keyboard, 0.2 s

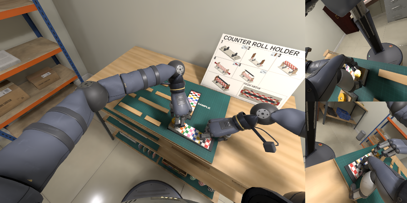R 258 536 214, -2 100 0, -100 -2 2, 34, tips 15 13 110, 15 81 110, 7 43 74, -10 40 66, -21 39 60. L 100 493 293, 0 100 0, -27 0 96, 36, tips 15 -21 124, 24 -72 125, 6 -72 126, -10 -40 66, -21 -39 60. Base. Head -3 51. Camera 561, 0 78 63, 100 0 0

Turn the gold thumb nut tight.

L> r1 s1 q8
